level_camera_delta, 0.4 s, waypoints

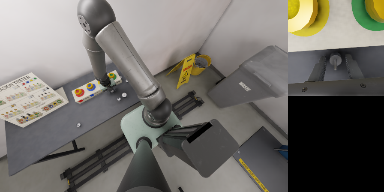R -269 731 340, 0 100 0, 85 0 53, 40. Base. Camera 755, 0 93 37, 100 0 0

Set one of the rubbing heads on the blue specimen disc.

R500503500501500500500 B500500500
